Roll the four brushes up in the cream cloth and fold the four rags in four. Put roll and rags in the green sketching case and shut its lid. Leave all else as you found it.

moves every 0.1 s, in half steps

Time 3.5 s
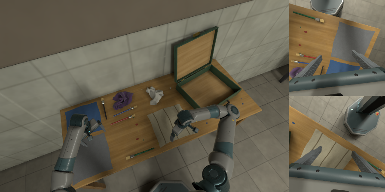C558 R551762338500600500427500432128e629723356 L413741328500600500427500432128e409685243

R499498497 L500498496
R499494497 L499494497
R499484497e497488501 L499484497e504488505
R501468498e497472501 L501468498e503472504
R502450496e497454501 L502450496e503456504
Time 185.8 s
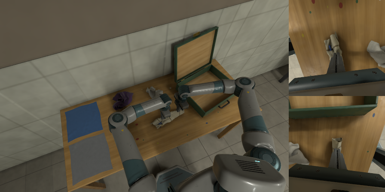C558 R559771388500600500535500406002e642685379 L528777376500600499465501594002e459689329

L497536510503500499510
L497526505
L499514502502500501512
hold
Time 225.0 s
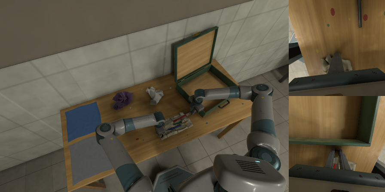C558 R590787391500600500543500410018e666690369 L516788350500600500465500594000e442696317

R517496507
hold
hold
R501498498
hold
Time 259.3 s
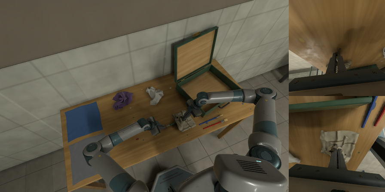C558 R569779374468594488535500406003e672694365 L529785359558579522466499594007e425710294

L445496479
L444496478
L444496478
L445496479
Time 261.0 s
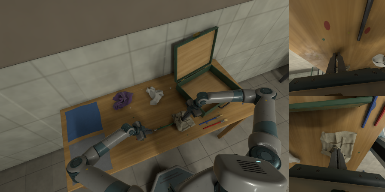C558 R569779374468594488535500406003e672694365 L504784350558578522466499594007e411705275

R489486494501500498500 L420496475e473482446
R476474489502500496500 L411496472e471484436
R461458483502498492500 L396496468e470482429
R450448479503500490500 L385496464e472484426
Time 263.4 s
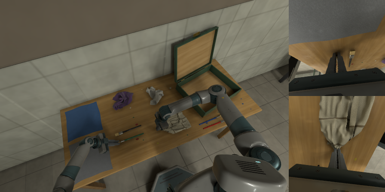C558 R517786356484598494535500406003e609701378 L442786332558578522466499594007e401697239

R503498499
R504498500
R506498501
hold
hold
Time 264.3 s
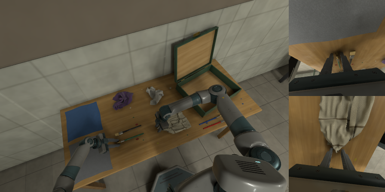C558 R517786356484598494535500406036e610701379 L442787331558578522466499594030e401697239

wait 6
L504496500
hold
hold
hold
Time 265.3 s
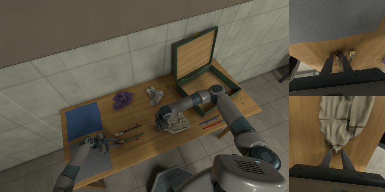C558 R517786356484598494535500406036e610701379 L443786332558578522466499594030e401697240

R504480497502500501503 L501480498502500501503
R507460499502500501504 L501460498501500503505
R518438505 L509440500499500506500
R533428511 L522430505496500511500
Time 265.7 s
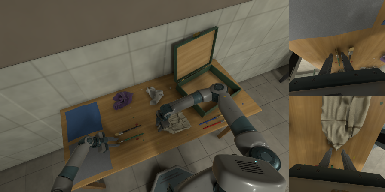C558 R519779357484598494535501406040e611698379 L443780332557579522466498594035e400694238

R562432525 L550434516491500520500
R586442538 L577442526488500530503
R605452546e606460501 L595450534486500538500e506470592
R613458548e612460495 L603452536484498541500e513468617
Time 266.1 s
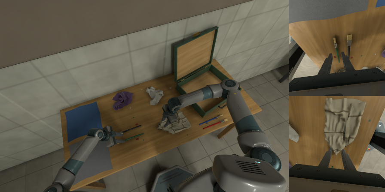C558 R532770363483598495535501406040e624691381 L455771336543589516466499594038e400690245

R613458548 L602450538484498541500
R613460548498500499500 L602452535484498541500
R614464551 L602458535487498536500
R615470552 L602468535490498526503
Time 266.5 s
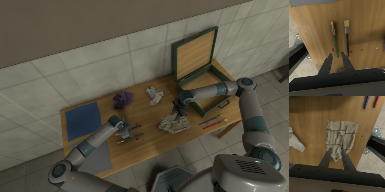C558 R551764372483598494535500406040e644685378 L471764342522597508465500594040e404685268

R617478557 L602480535493500517500
R616482559e603480463 L602488535498500508500e553494607
R616488559e597480460 L602494535
R614488558 L599496532
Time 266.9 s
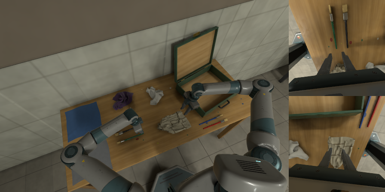C558 R570761382483598494535500406040e662682372 L488762349516598507465499594041e413683287

R600490550 L588498528
R582490542 L572498523
R552494526 L545500513
R526496512
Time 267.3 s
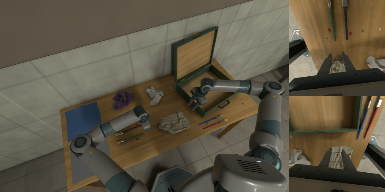C558 R582760389483598494535500406040e673681366 L499762353516598506465500594041e420685297

hold
R501498498 L501498498
hold
hold
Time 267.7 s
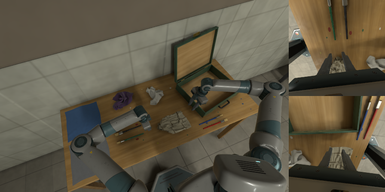C558 R583760389484598494535500406040e674680366 L500762353517598507465499594041e421685298

hold
L499498497
R497498496 L497498496
R496498495
hold
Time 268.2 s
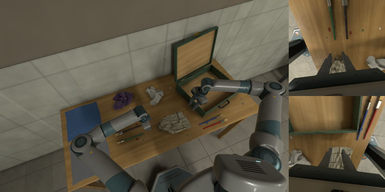C558 R583760389484598494535500406040e674681366 L499762353517598507465499594041e421685298

hold
L498500499
hold
hold
R496498500499508497500 L502500501497492501500
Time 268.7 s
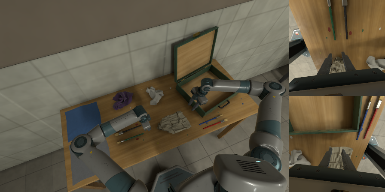C558 R583760389484598494535500406040e674681366 L499762353517598507465500594041e420685298

R493500501499518497500 L506500506496482503500
R489502503497530494500 L512500511494470503500
R485504506498536492500 L516502516492462502500
R484506507496542491500 L517502519491458504500
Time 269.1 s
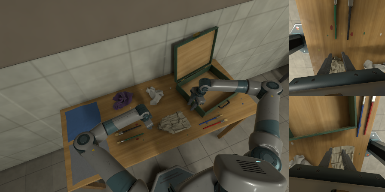C558 R581761390486599495519497402040e671681368 L501763355514599505450503586041e423685301

R483506507497544489503 L518504517491458504500e533498536
R484506505494544490500 L517504519490456506500
R484504505496544491500 L518504517491456504500
R484506505496544491500 L517504519491456504500
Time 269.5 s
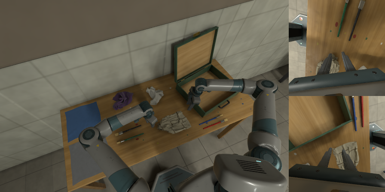C558 R578762391490599495493494400043e666681370 L504764358510599502430506571041e428685307

R482506504497544489500e463498518 L518502517491456504503
R482506504495544488500e457498520 L517502519491456504500
R481504506497544489500e457494520 L518502517491456504500
R484504505496544491500e462504516 L518504517490456506500
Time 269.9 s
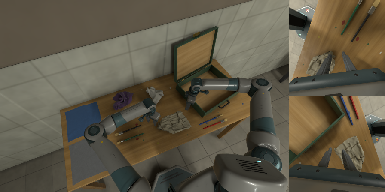C558 R575764392495600494468493406043e660681373 L507765362508600499414507551044e433685312

R484504505496544491500e462504516 L520502518490456506500
R484504505496544491500 L520502518491456504500
R482506504494544490500 L518504517491456504500
R481504506496544491500 L518502517491456504500
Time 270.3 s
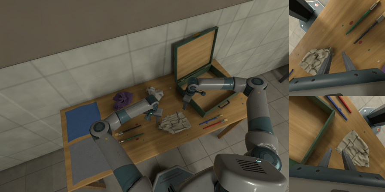C558 R573765393499600492445493417043e654681375 L510765365506600495404507527044e439686316

R480506503497544489503 L518502517491456504500
R483506502497544489500 L520504518491456504500
R482506504494544490500 L520504518491456504500
R482504504494544490500 L520504518491456504500e538502526
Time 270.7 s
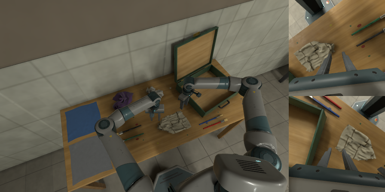C558 R570766394503599489425495434046e649682377 L514766368505599491400506501044e444687320

R482504504496544491500 L518502517491456504503
R482504504497544489500 L518502517491456504500
R482504504496542491500 L519502515491456504500
R483504502496538491500e466500509 L517502514491462504500
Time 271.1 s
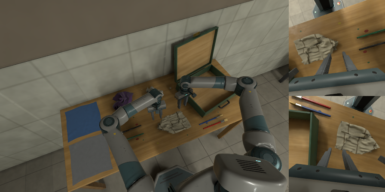C558 R567767395505599485411498455046e643683379 L517767372506599486403502476047e450687324

R487504502497530494500 L514502512494470503500
R491502500498520495500 L510500508495480502500
hold
L501498498500496500500
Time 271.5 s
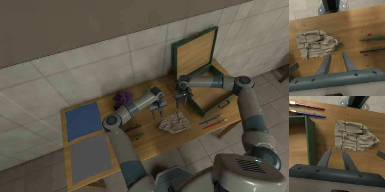C558 R565768396506598483406500465046e640683379 L518767373506598484406500465047e453688326

hold
hold
hold
R499510493505500503497 L497512494506500501486
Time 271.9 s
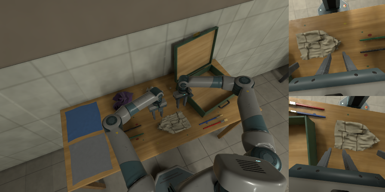C558 R565768396506598484406500465044e640683379 L518767373506599484406501465045e453688325

R500526488511500504500 L495528488511500504463
R500548479519500506497 L493548483518500508500
R497560476525500509495 L494560478523500508490
R497564476522500510500 L494562481521500507500e484528484
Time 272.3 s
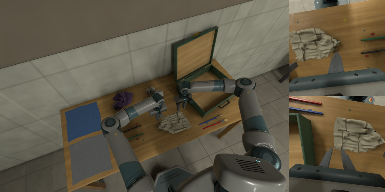C558 R565776393502600494406500465038e643686378 L517775371502600494406500465000e450691324

R497558480517500507500 L498560483518500505500e491528488
R499550486 L502552488e502522496
R498544492505500503500 L503546490e507524499
R498538495 L504538493e509524500
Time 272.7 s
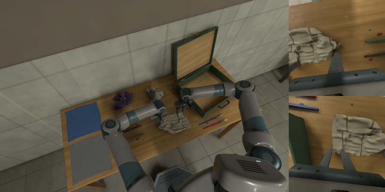C558 R565784391500600500406500465038e645691377 L518784369500600500406501465000e450695322

R500532496 L503532495
R500522496 L503524495
R500516496 L502516496
R499510497
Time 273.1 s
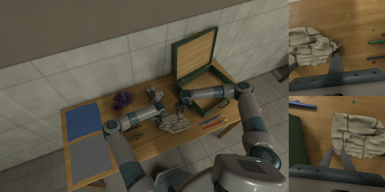C558 R565789391500600500406500465038e645693377 L518788369501600500406501465000e450698322

L499504497
hold
hold
R500500500500500500493
hold
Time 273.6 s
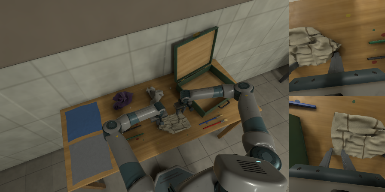C558 R565789391500600500406500465031e645694377 L518788369501600500406501465000e450698322

R499500497500500500497
hold
R499500497500500500493
hold
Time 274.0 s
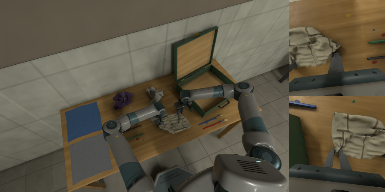C558 R565789391500600500406500465021e645694377 L518788369501600500406501465000e450698322

hold
hold
R499500497500500500493
hold
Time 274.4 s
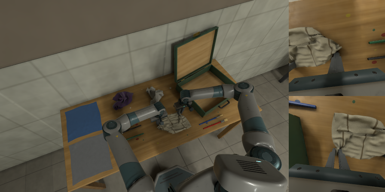C558 R565789391500600500406500465014e645694377 L518788369501600500406501465000e450698322

R499500497500500500497
hold
R501500498500500500496
hold
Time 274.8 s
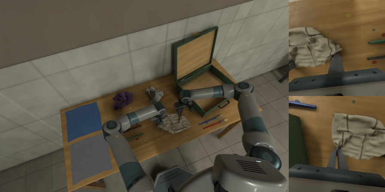C558 R565789391500600500406500465008e645694377 L518788369501600500406501465000e450698322

hold
hold
R500500500500500500497
R500500500500500500504
hold
hold
R499500497
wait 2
L494502499
L487502499
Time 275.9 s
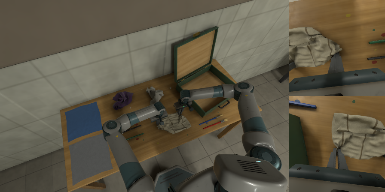C558 R565789391500600500406500465008e645694377 L518788369501600500406501465000e450698322

L476502503
L467502502
L461502504
L461502504
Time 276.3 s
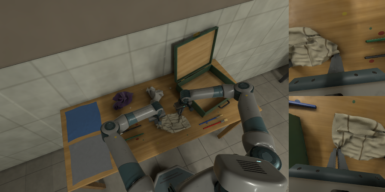C558 R565789391500600500406500465008e645694377 L514788370501600500406501465000e448698320

L461502504
L461502504
L465502501
L471502502
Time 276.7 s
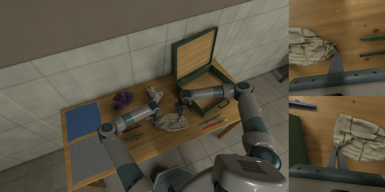C558 R565789391500600500406500465008e645694377 L508788370501600500406501465000e444698318

hold
L489502499
hold
hold
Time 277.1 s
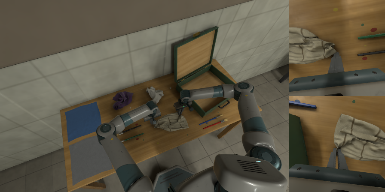C558 R565789391500600500406500465008e645694377 L506788371501600500406501465000e443697317

hold
L499496497501500503510
L502490496501500503518
L506484497
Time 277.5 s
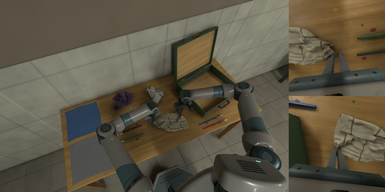C558 R565789391500600500406500465008e645694377 L506788371500600501406500465018e443697317

L514478496500500500512
L520480497
L525486496500500500508
L525494496
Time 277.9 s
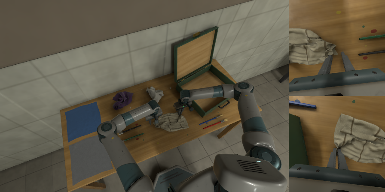C558 R565789391500600500406500465008e645694377 L510785370500600501406500465038e445696319

L521500495
L515508497
L508516498
L504518497e508510502
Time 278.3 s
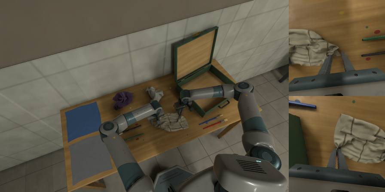C558 R565789391500600500406500465008e645694377 L512787370500600500406500465038e447697320

L502516496e504508500
L499510497e505502503
hold
hold
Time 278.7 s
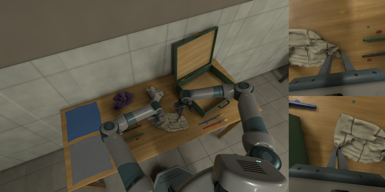C558 R565789391500600500406500465008e645694377 L512788370500600500406500465038e447697320

hold
L499502497500500500493
hold
L499502497500500500493
hold
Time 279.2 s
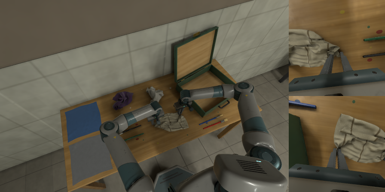C558 R565789391500600500406500465008e645694377 L513788370500600501406501465030e447697320

L497502496500500500493
hold
L496502498500500500497
hold
